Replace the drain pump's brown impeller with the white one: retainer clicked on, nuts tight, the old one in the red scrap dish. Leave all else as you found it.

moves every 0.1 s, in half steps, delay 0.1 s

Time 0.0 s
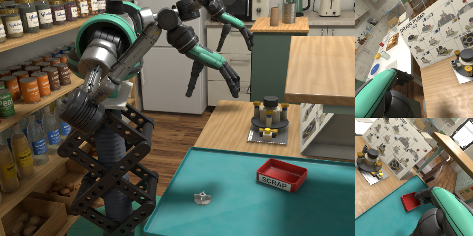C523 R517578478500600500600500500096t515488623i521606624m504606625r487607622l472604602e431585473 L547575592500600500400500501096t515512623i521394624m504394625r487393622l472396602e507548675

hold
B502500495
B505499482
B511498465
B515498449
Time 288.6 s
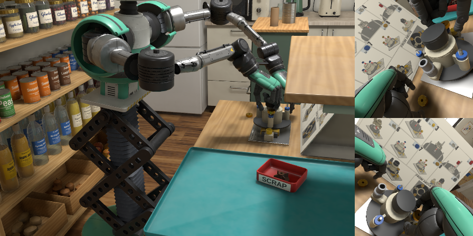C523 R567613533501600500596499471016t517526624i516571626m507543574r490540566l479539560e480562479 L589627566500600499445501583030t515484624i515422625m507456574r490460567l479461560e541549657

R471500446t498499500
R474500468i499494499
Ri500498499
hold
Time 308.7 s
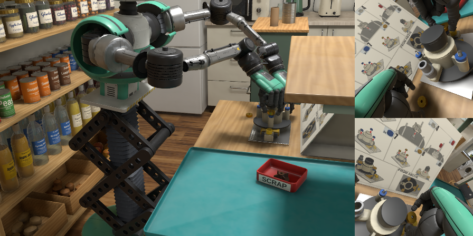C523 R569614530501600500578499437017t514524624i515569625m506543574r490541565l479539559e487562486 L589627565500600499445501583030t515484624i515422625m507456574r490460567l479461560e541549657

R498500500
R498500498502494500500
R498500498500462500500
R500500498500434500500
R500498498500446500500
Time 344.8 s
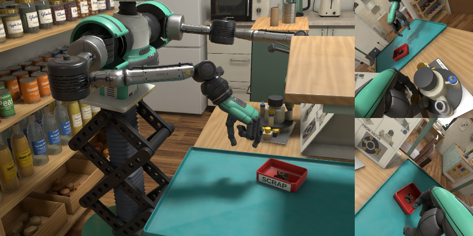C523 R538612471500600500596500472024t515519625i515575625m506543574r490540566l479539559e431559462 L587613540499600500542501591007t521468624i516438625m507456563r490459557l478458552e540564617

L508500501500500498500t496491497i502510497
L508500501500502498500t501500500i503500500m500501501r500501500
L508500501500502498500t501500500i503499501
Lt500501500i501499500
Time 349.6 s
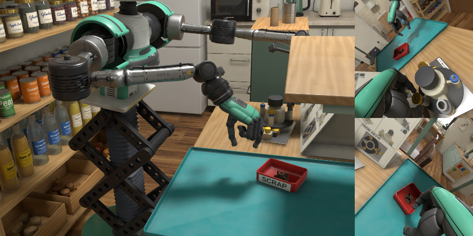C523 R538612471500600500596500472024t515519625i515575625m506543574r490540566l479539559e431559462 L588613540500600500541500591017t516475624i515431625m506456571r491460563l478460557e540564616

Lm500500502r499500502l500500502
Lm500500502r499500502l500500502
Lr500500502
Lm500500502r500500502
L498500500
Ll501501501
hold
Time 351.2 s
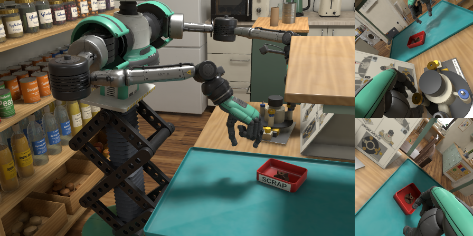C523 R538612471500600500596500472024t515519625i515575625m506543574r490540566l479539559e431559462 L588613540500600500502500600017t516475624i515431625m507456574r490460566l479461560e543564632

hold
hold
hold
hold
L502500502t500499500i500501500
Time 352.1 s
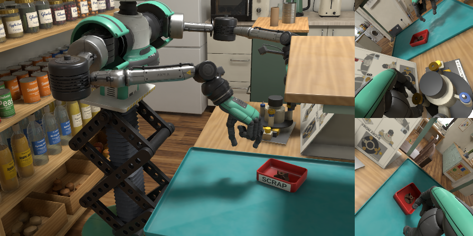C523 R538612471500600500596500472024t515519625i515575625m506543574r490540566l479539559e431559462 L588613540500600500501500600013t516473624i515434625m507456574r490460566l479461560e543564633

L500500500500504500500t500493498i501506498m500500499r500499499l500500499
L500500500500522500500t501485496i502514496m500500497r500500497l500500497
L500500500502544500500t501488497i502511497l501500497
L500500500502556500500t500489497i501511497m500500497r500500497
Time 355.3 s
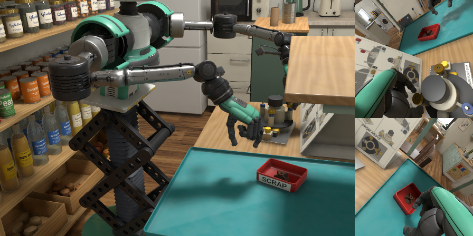C523 R538612471500600500596500472024t515519625i515575625m506543574r490540566l479539559e431560462 L588613540501600500472500596017t515476625i516430625m506456574r490459566l479461559e544560638

hold
hold
hold
hold
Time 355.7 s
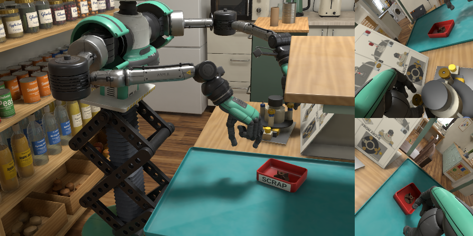C523 R538612471500600500596500472024t515519625i515575625m506543574r490540566l479539559e431559462 L588613540500600500466500594017t515476625i516430625m506456574r490459566l479461559e544559639

L500498502t500497500i500501500
L500498504t500494500i500504500
Lt500494500
Lt500499500i500505500
L500500500t500498499i499500500
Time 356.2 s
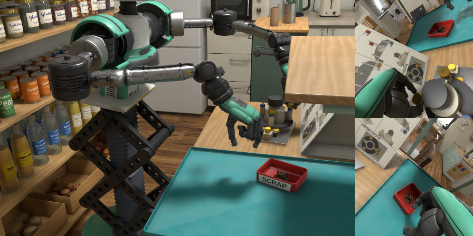C523 R538612471500600500596500472024t515519625i515575625m506543574r490540566l479539559e431559462 L588613540500600500466501594012t516472625i516434625m506456574r490459566l479461559e544559639

L500500500502506500500t500491497i500506498m500500499r500500499
L500500500502534500500t501480494i502516495m500500497r500500497l500500498
L500500500502566500500t502472489i504524490
L502500500500580500500t502472489i505524490m500500497r500500497l501500497
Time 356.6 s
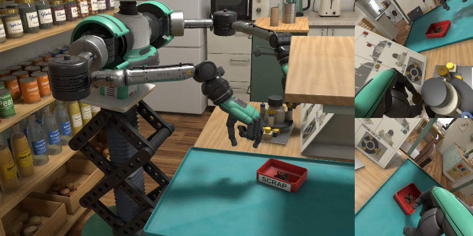C523 R538612471500600500596500472024t515519625i515575625m506543574r490540566l479539559e431559462 L588613541500600501481499598008t517470624i515436625m506456572r491459564l479461558e544562636

L500500498500578500500i505525490m500500497r499500497
L498500498500574500500t496474490m500500497l501499497
L498500500500558498500t494474490m500500497r500500497
L502500498500532500500t497475490i492518492m500500497l500500498
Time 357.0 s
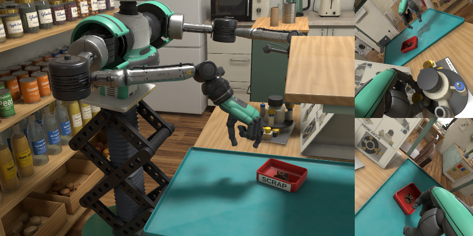C523 R538612471500600500596500472024t515519625i515575625m506543574r490540566l479539559e431559462 L588613541500600500534500594000t519464623i527446623m506456569r490460561l479461555e541564620

Lt499478491i492512494m500500497r500499497l500500498
Lt500481492i497506497m500500497
Lt502487495i499503499m500500497r500499498l500499498
Lt501493498i499500501
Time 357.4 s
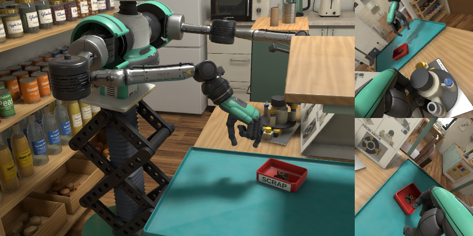C523 R538612471500600500596500472024t515519625i515575625m506543574r490540566l479539559e431559462 L588613541499600500542500591000t516457621i519453620m507456565r490459558l479460553e540564616

Lt500499500i498496502m500500501r500500501l500500501
Lt500510502i498485504m500500506r500502503l500501504
Lt501516502i497479505m500502507r500501506l500501507
Lt501514502i497477505m500500508
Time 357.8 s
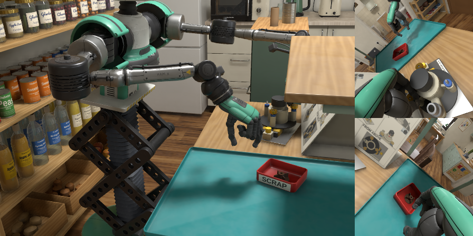C523 R538612471500600500596500472024t515519625i515575625m506543574r490540566l479539559e431559462 L588613541499600500542500591000t514464623i518451620m507456568r490460559l479461554e540564616

L503498494i496475505r500500503
Li496474504m500500502r500500502l500500502
Li495473504m500500501r500500502
Li495472504r500500502
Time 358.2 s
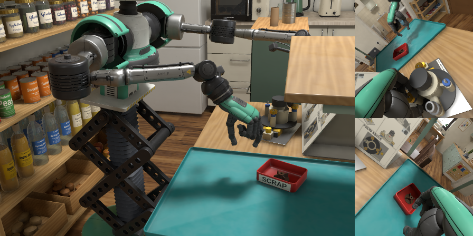C523 R538612472500600500596500472024t515519625i515575625m506543574r490540566l479539559e431559462 L588613542500600500542500591011t515475625i517442623m507457573r490460564l478461559e540564617

L499502490500500498500i495472503
Li496473502
Li499493500
L500498500i502512500
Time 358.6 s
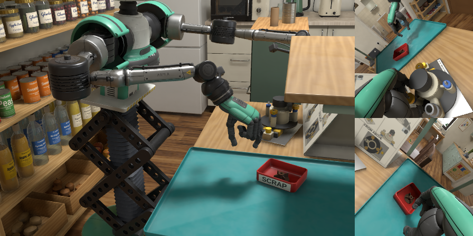C523 R538612471500600500596500472024t515519625i515575625m506543574r490540566l479539559e431559462 L588613540500600500542500591026t515476625i512413626m507457574r490460565l478461560e540564616

Li503516500
Li502513499
Li501508499
Li501506499
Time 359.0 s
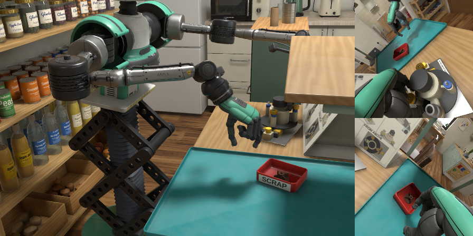C523 R538612471500600500596500472024t515519625i515575625m506543574r490540566l479539559e431559462 L588613540500600500542500591019t515476625i514427626m507457574r490460565l478461560e540564616

Li501505499
hold
hold
hold
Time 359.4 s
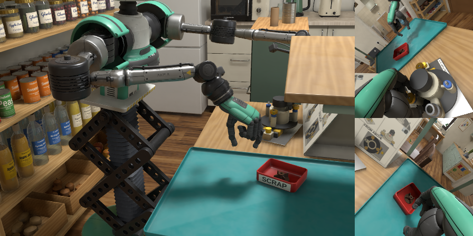C523 R538612471500600500596500472024t515519625i515575625m506543574r490540566l479539559e431559462 L588613540500600500542500591016t515475625i515432625m507457574r490460565l478461560e540564616

hold
L500480498500498500500t500501500i500499501
L502464498500492500500
L502468496500480500500i500499500
L502486496500466500500i500499500e514494552
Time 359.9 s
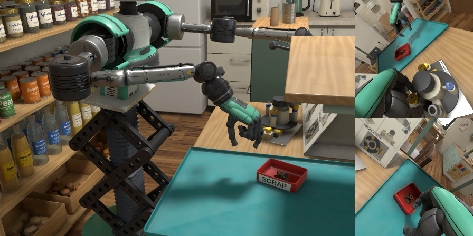C523 R538612471500600500596500472024t515519625i515575625m506543574r490540566l479539559e431559462 L589608540501600500538500592017t515476625i515431626m507457574r490460565l478461560e541562619

L502496496498460500500e515496558
L502498496498458500500
L503498494498460500500
L503498494500460500500
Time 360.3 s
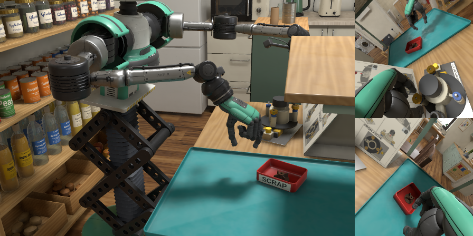C523 R538612471500600500596500472024t515519625i515575625m506543574r490540566l479539559e431559462 L589608539501600500511500599018t515476625i515430626m507457574r490460566l478461560e543561629

L503498494500458500500
L503498494498458500500
L503498494498460500500e501480520
L503498494500460500500
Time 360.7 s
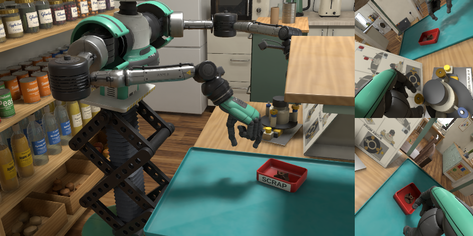C523 R538612471500600500596500472024t515519625i515575625m506543574r490540566l479539559e431559462 L590608538500600500481500598018t515476625i515430626m507457574r490460565l478461560e544558634

L502500496500458500500
L502500496500460500500
L502506496500468500500
L500512496500476500500
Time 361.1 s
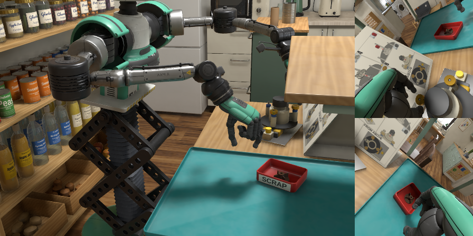C523 R538612471500600500596500472024t515519625i515575625m506543574r490540566l479539559e431559462 L591608537500600500454500589018t515476625i515430626m507457574r490460565l478461560e544555635

L500512498500486500500
hold
hold
hold
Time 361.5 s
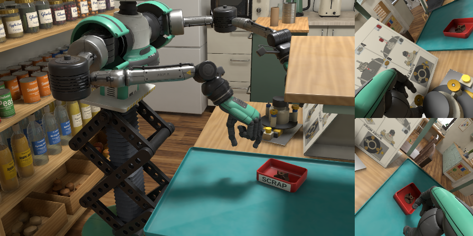C523 R538612471500600500596500472024t515519625i515575625m506543574r490540566l479539559e431559462 L591610536500600501447500585018t515476625i515430626m507457574r490460566l478461560e544554634

L502512502
L501524504e500504502
L497520510
L490506513498500500500
L486498516
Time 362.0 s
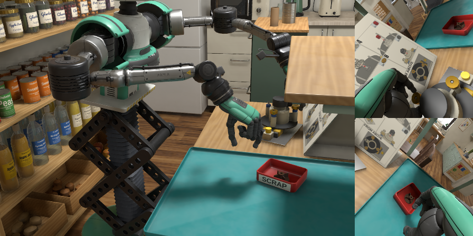C523 R538612471500600500596500472024t515519625i515575625m506543574r490540566l479539559e431559462 L590613538500600500447500585018t515476625i515430626m507457574r490460566l478461560e544555636

L484498518
L484500518i500505499
L483500520i501510499
L483500522i501515498
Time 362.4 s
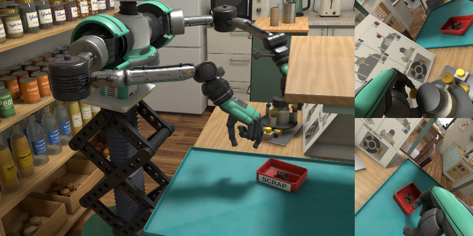C523 R538612471500600500596500472024t515519625i515575625m506543574r490540566l479539559e431559462 L588613540501600499447501585024t515476625i514418626m507457574r490460566l478461560e544554641

L483500524i502519498
L483500524i502521497
L483500522i502522497
Li502521496
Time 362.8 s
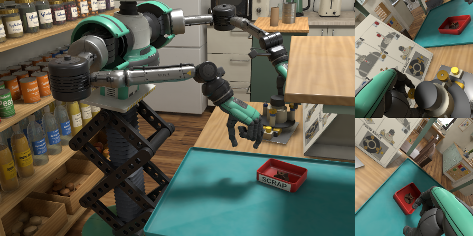C523 R539612471500600500596500472024t515519625i515575625m506543574r490540566l479539559e431559462 L585613544501600499447501585021t515477625i514423626m507457574r490460566l478461560e544554645

L493500507i503519496
Li503517496
hold
Lt500503500i501510497
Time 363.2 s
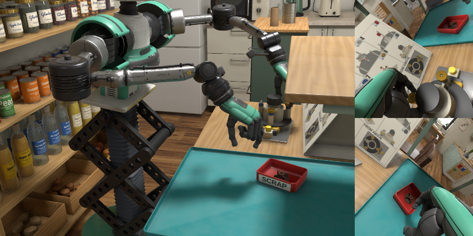C523 R538612471500600500596500472024t515519625i515575625m506543574r490540566l479539559e431559462 L584613544500600499447501585016t515476625i516434625m507457574r490460566l478461560e543554646

L501498504t500509500i500500499
L504492502t501510500i500497500
L506476501t500505500i499495500
L504458500500496500500i499495501
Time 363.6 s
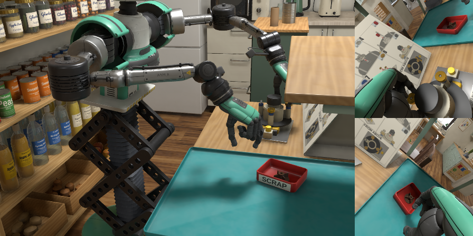C523 R538612471500600500596500472024t515519625i515575625m506543574r490540566l479539559e431559462 L584612544500600500447500585025t515485625i516432624m507457574r490460566l478461560e543553645

L498442504500484500500t500499500i499494501e498466502
L491438509500470500500i500493501e495456507
L482454518500462500500e495460511
L472476527500460500500i500497500e494472519
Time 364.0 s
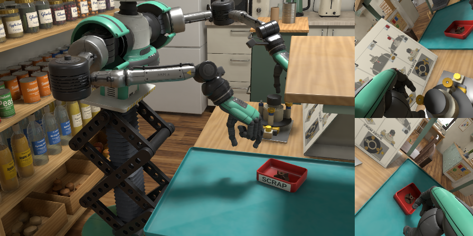C523 R538612471500600500596500472024t515519625i515575625m506543574r490540566l479539559e431560462 L583601546500600500435500576029t515484625i515424625m507457574r490460566l478461560e543546647

L461494537500460500500e493478527
L456496543500460500500e490476533
L452502548502460502500
L450498546502460502500
